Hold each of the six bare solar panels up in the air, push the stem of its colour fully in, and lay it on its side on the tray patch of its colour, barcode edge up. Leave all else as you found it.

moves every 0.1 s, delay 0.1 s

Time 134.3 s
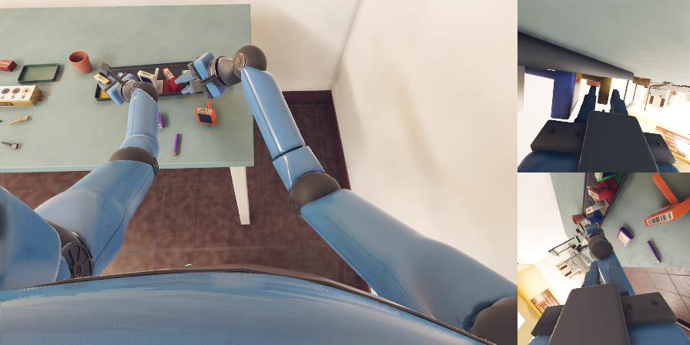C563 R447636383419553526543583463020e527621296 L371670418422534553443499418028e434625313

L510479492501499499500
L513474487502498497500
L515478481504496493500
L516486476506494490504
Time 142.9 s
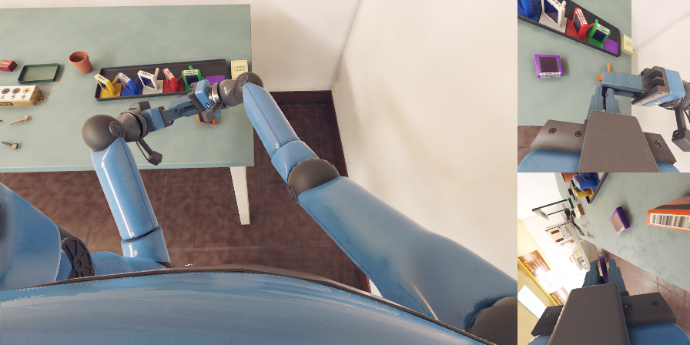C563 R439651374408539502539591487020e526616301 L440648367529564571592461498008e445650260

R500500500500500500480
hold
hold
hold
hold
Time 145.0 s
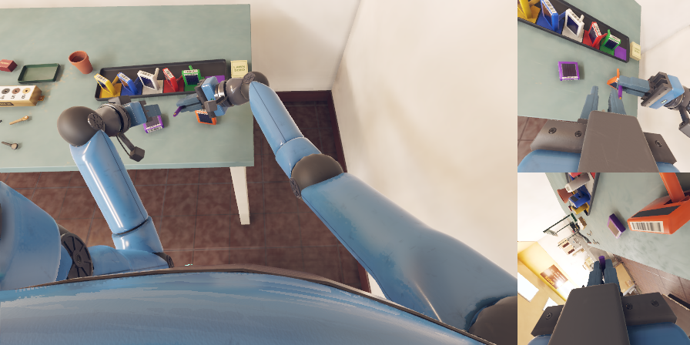C563 R443652379408538507533586460009e527615303 L427642365519568571594467506029e443649264

R512490513484510501500 L471521506496490510540
R512488513484510501500 L476525511495489510531
R513487514485511501500 L481527515495489510500
R513484513485511502500 L487529519496490510500
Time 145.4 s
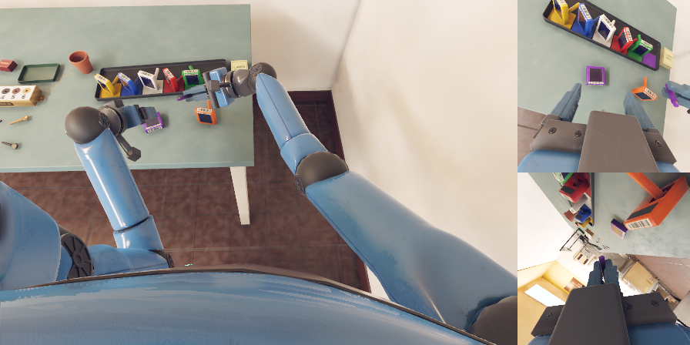C563 R449647385409539512523574436009e529614304 L415652369498574567596481523082e442649265

R512481512484510502500 L493530523496491510500
R512478512485510501500 L499529524496492509500
R512477511487509501500 L503526523497493507500
R508483507491506501500 L504518517498495505500
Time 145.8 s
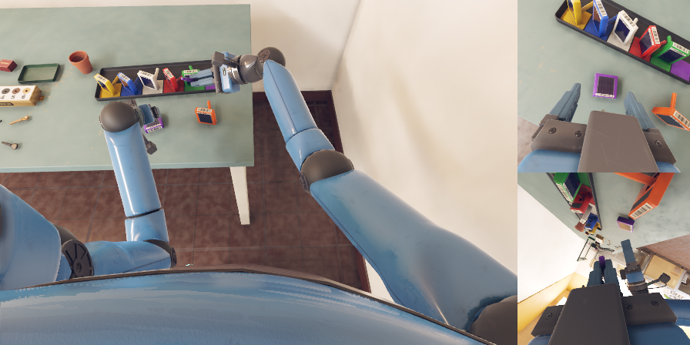C563 R454638391410541518510557418009e532614305 L412665379480577561593496536082e443648270

R504490504495504501500 L503510510
R502494501 L502504504500499501500
R501498500499500500500 L501501501
hold
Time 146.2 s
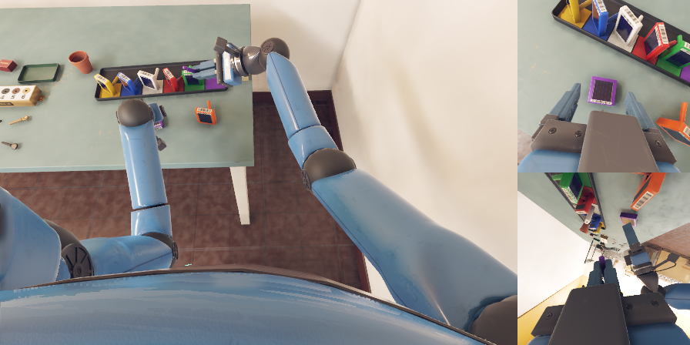C563 R456634393411541519505551414009e533614305 L413669383475577559592500539082e444648273

hold
hold
L499506502
L498513505
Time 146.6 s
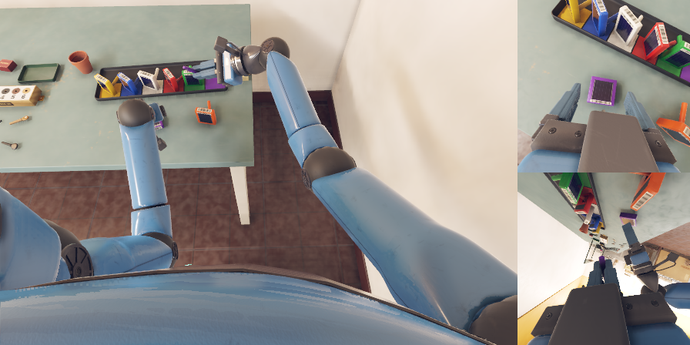C563 R456634393411541519505551414009e533613306 L413670383475577559592500539082e444648273

L497518506
L497519506
L498514504
L499507502
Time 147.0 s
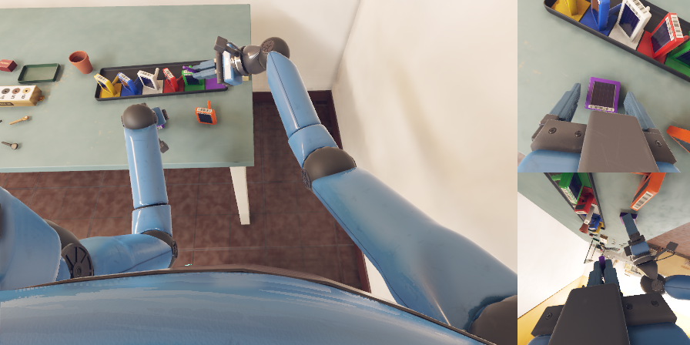C563 R456634393411541519506551414009e533613306 L412678386475577559592500539082e443647274

hold
hold
L501500500500500500467
hold
hold
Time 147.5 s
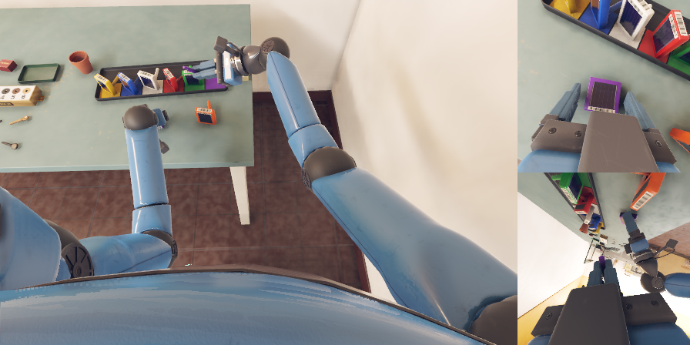C563 R456634393411541519506551414009e533613306 L412679386475577559592500539082e443647274

hold
hold
hold
hold
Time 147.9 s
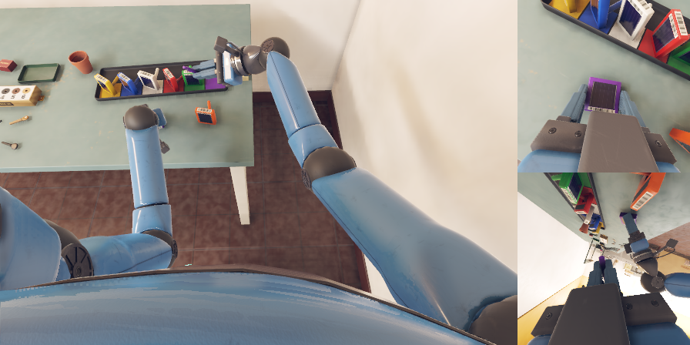C563 R456634393411541519506551414009e533613306 L412679386475577559592500539059e443647274

hold
R501503497498500500500 L500494499
R502508493496500501500 L502488498501501500500
R504516488493500501500 L509479495502505500500
R505523484491500502500 L517471490502509500500
R506525482490500503500 L526466485503513500500
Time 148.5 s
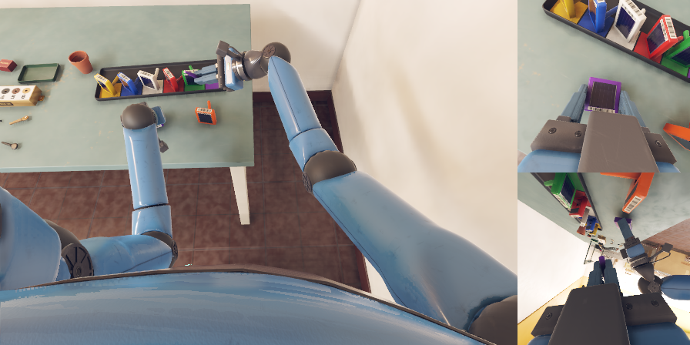C563 R457639390411542516505545411009e534616304 L414674385477576561593500536059e444648273

R507527480488500502500 L532466481505517500500
R506527480488500502500 L535466480506518499500
R506527480488500502500 L536466479506519499500
R506527481488500502500 L536465479505519500500
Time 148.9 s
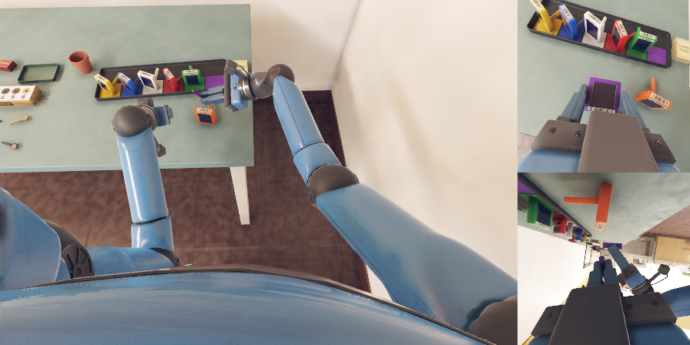C563 R460650382409541509503529404009e536621300 L427659377492571570599498514059e445649265

R505526481489500502500 L535466479505518500500
R501521483490500502500 L532470481505516499500
R495514486492500502500 L527475484504514499500
R484503490495500501500 L516484490503509500500
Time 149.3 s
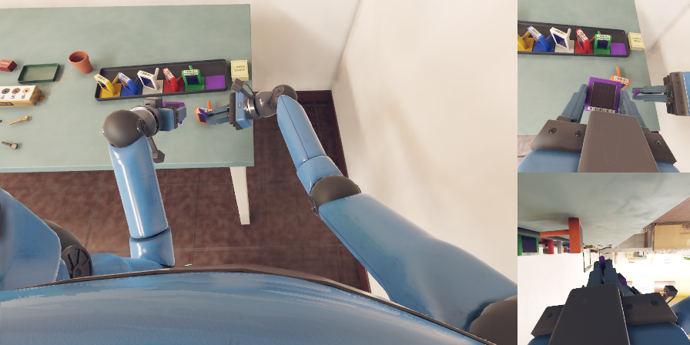C563 R461661373408539502503513401009e537625296 L442645368511566575599498487059e447650259

R475495493 L508493496501505500500
R474491496
R479491497
R489494499
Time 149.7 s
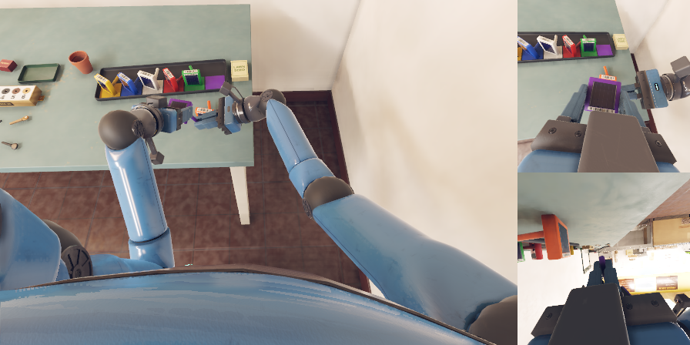C563 R454661370407538501503508400009e533625296 L446640366518564575598498478059e447650258

R496497500
hold
hold
hold
